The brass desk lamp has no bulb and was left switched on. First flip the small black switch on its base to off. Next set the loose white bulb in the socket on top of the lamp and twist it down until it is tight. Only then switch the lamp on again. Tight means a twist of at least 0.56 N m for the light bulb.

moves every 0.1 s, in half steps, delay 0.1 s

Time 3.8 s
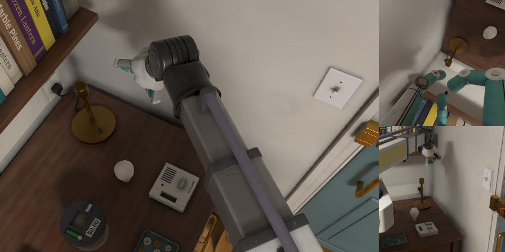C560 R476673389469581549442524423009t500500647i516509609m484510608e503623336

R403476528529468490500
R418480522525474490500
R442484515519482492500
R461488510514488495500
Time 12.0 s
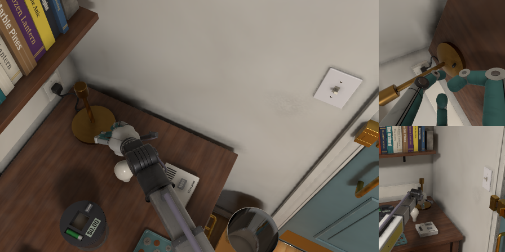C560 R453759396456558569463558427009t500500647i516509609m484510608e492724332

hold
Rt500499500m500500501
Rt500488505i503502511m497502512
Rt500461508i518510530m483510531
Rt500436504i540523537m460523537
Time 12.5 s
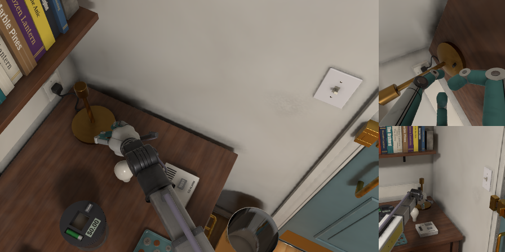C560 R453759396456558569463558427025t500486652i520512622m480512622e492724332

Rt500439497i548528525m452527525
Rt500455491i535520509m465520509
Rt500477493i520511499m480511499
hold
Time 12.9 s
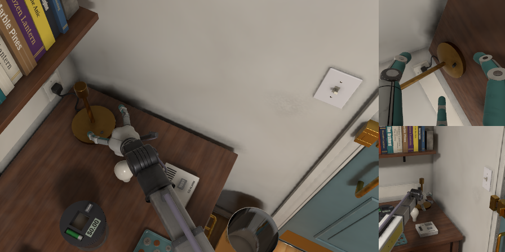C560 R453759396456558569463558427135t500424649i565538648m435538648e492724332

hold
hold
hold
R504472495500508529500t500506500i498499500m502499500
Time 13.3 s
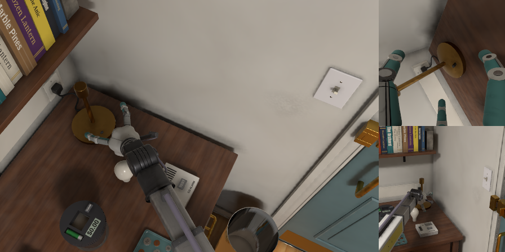C560 R453759396456558569463558427142t500418646i571541646m429541647e492724332

R507444488499516559500t500510500i495497500m505497500
R512430482491518576500t500512500i492496500m507496500
R511426480482516584500t500510500i491495500m508495500
R512434482474512583500t500507500i491495500m509495500
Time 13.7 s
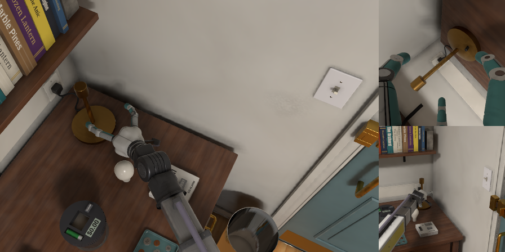C560 R455745393440535572432525431127t500431647i563536647m437536647e502724326

R511446480468506577500t500505500i491495500m509495500
R511458480459500574500t500504500i491495500m509495500
R510470476446496573500t500505500i490494500m510495500
R511482473434494569500t500506500i496498500m509495500
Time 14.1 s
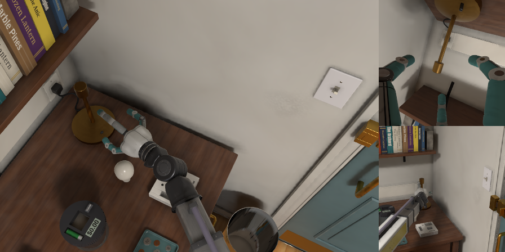C560 R457736388427519565433463436105t500437647i552530647m448530647e511724325

R513492472426494565500t500507500i496498500m504498500
R513498472420492560500t500507500i496498500m503498500
R511504470417490552500t500499500i493496500m505497500
R513508469413490547500t500511500i479488498m521488497
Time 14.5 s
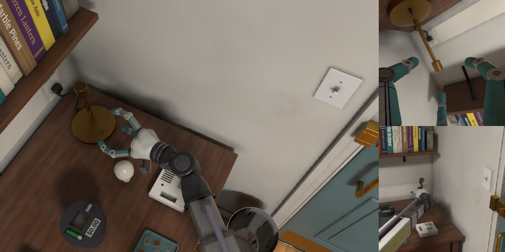C560 R459735381415518549465410473092t500444647i546527647m454527647e519724328

R515510468410492542500t500499500i500499500m500499500
R515514468407492534500t500502500i505503500m495503500
R514520467404492526500t500502500i506503501m494504501
R515526465403496518500t500501500i504502500m496502500
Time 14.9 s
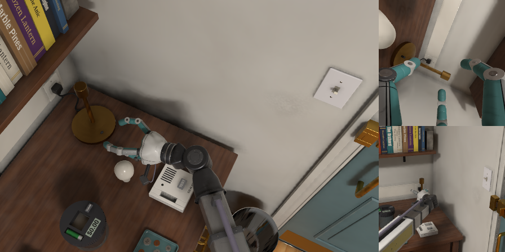C560 R462738373407523530489408538086t500447647i544525647m456525647e525724331

R514528464403498510500i502501500m498501500
R512528468416500504500
R510524479437500499500
R505516487462500497500
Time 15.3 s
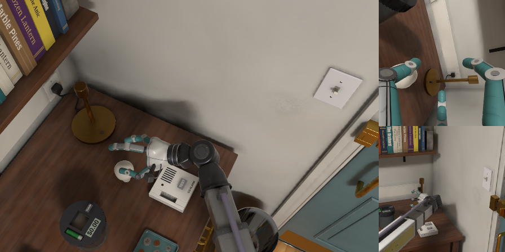C560 R464744366406533512492447584088t500448647i545526647m455526647e528724335

R501508494484500498500
hold
R500500500
hold
R500504500
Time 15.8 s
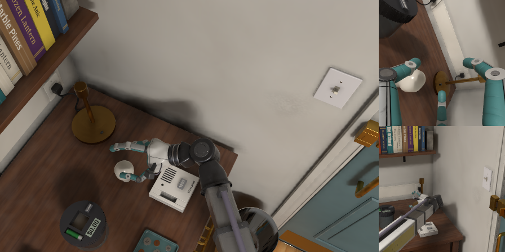C560 R465745365407534510492453588089t500448647i545526647m455526647e528724335

R500516500e500516500
R500532500e500532500
R500546500e498542501
R500556500e498544501
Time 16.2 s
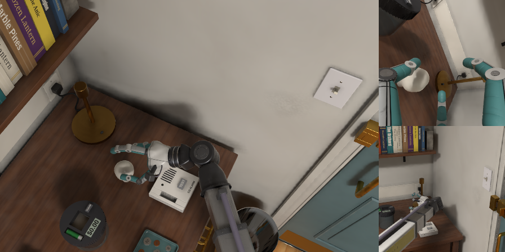C560 R465751365407534510492453588089t500448647i545526647m455526647e528730335

R500558500e497544502
R500552500499500503500e498544501
R500548500e500544500
R500546500e500544500
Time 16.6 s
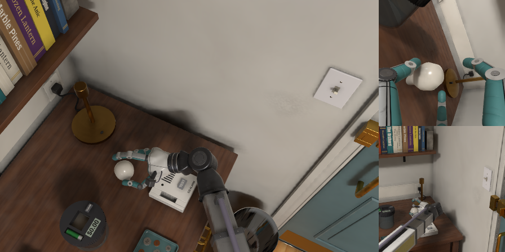C560 R465762365407536510491453588089t500448647i545526647m455526647e528740336

R500538500e503544501
R500522500e503528501
hold
hold
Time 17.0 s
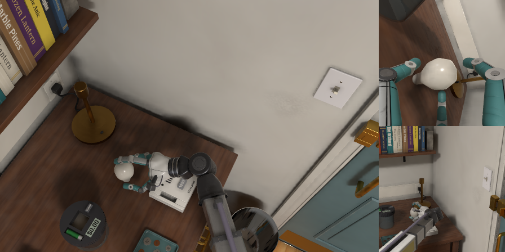C560 R465767365406534510492453588089t500448647i545526647m455526647e528746335

hold
hold
R497500495t500502500i498499500m502499500
R493500490t500505500i495498500m505497500
Rt500509500i492496500m508496500
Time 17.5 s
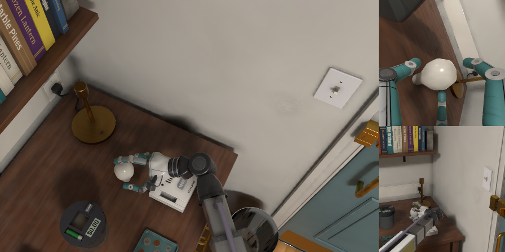C560 R464767365406534510492453588087t500449647i545526647m455526647e527746334

Rt500510500i491495500m509495500
R500500500t500511500i490494500m510494500
Rt500511500i490494500m510494500
Rt500507498i491495498m509495498
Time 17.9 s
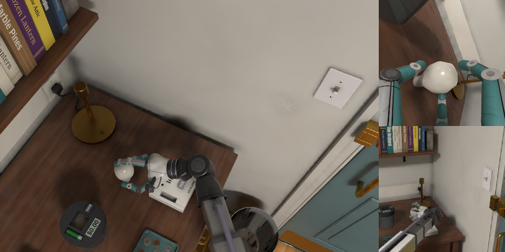C560 R464767364407534510492453588064t500460647i534520647m465520647e527746334

Rt500516495i482489493m520488493
R500498500t500525490i472483486m531481485
R500494500t500526490i471483486m532480484
R500486500e500486500
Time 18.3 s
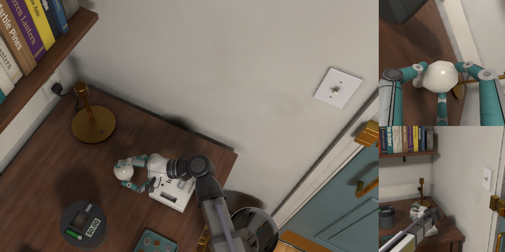C560 R464767364406534510492453588057t500463646i531517645m468520646e527745334

R502476499i472485487e500476500
R502466499m531479484e500468500
R500458500e500460500
R500450500e500456500
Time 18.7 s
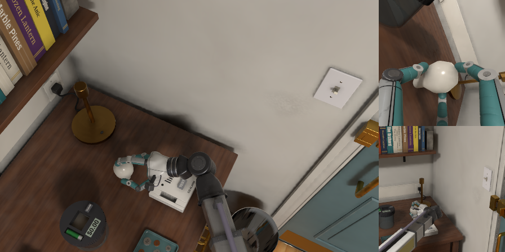C560 R464761364406534510492453588057t500463646i530518645m468520646e527739334

R500444500e502456499
R500446500e502456499
R500448500e500456500
R500448500e502456499
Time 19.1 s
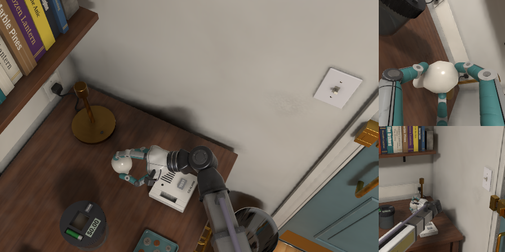C560 R464751364406533510493453588057t500463646i530518645m468520646e528731334

R500448500e500456500
R500450500e500456500
R500452500e500456500
R500452500i471485487m531478484e500456500
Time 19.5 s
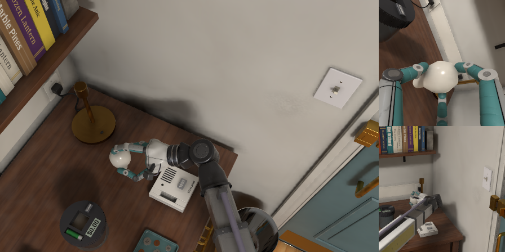C560 R464741364406532510493453588057t500463646i530518645m468520646e528721334

R500450500e500456500
R500448500e502456499
R502448499e502456499
R502452499e502456499
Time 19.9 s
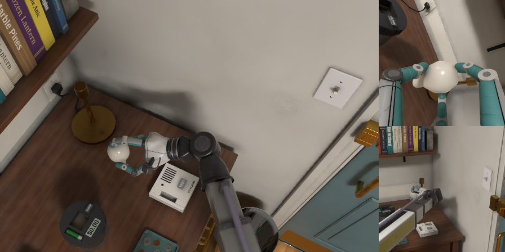C560 R464731364406532510493453588057t500463646i530518645m467519646e528711334

R500450500e500456500
R500450500e500456500
R500450500e500456500
R500450500e500456500
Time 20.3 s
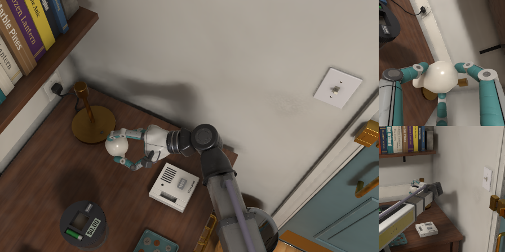C560 R464720364406532510493453588057t500463646i530518645m467519646e528699334

R500450500e500456500
R500452500e500456500
R500456500e500456500
R500464500e497456499
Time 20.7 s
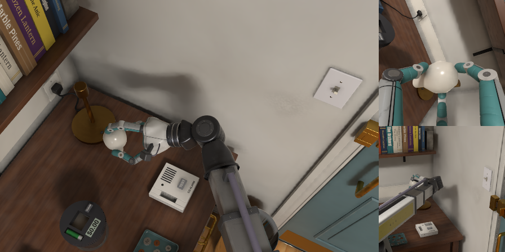C560 R464711364406533510493453588057t500463646i530518645m467519646e528691334

R500474500e497470499
R500486500e500484500
hold
Ri472484488m531478484
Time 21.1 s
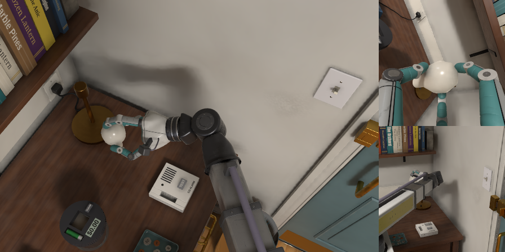C560 R464705364407534510492453588057t500463646i530518645m467519646e527684334

hold
hold
R486498522
R469496547
R455496572499500503500
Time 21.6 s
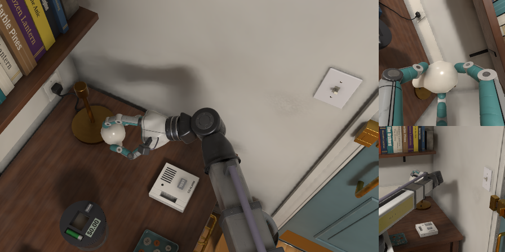C560 R461705367406534510492453588057t500463646i530518646m467519646e524684339

R445496586499502503500
R439496595499502503500
R437494596
R440494597501502502500
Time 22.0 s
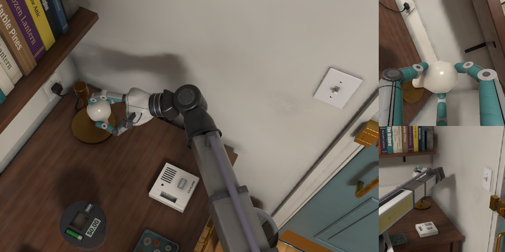C560 R449704386406532510494453588057t500463646i530518646m467519646e513685359

R439494595501502502500
R441494588499502503500
R449494578
R464496558
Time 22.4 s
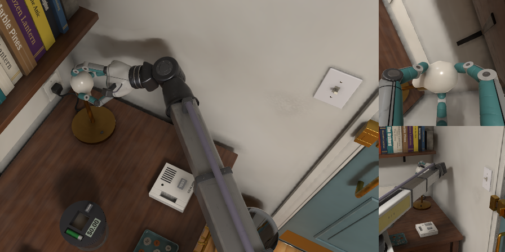C560 R438704404406531511495453588057t500463646i530518646m467519646e503684374

R479496536i474484488m531478483
R490496517
hold
hold
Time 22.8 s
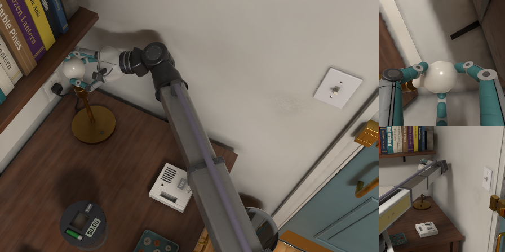C560 R432703413405531511495453588057t500463646i530518646m467519646e498684383

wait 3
R500502500
R500504500
R500506500
R502506499e502510499
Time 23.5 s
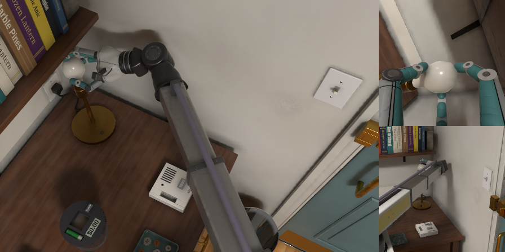C560 R432703413406531512496453588057t500463646i530517646m467519646e498685383

R502506499e502512499
R500508500e502512499
R500508500e500510500
R500508500i474485489m531478483e500510500
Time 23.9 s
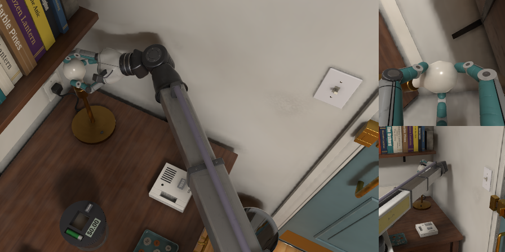C560 R432705413405530512496453588057t500463646i530517646m467519646e498687383

R500506500e500508500
R500504500500500500500e500506500
R500504500e499504498
hold
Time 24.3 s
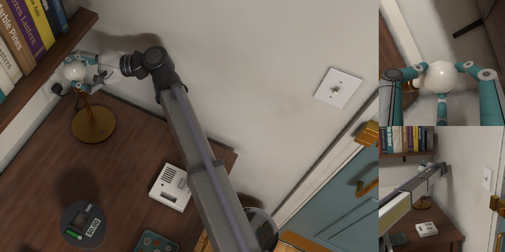C560 R432706413405530512496453588057t500463646i531518646m468519646e498687383

hold
R499504498499520498500
R498504494499542498500
R498504494501550497500
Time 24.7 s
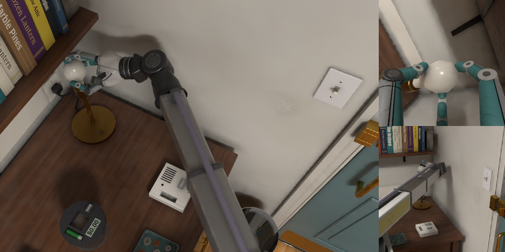C560 R432706413408530525509454588057t500463646i531518646m468520646e497688374

R497504495501550497500
R497504495501552497500
R497504495501550497500
R497504495501546497500
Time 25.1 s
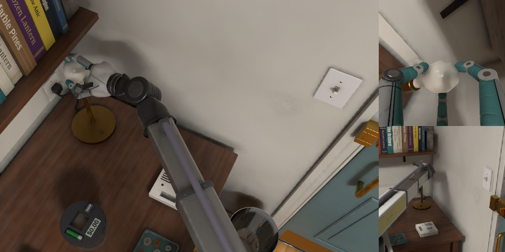C560 R432706413424530557540453579057t500464646i531518646m468520646e489688356

R498504497499542498500
R498504497500536500500
R498504497499530498500i472486488m530475482
R498504497499526498500m529475483
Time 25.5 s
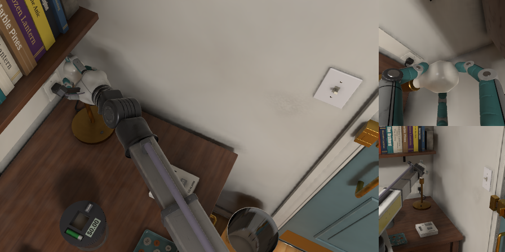C560 R432706413442530575560454565057t500464646i531518646m468520646e480688345

R495504496499524498500
R495504496499526498500
R495504496499528498500
R495506496499532498500
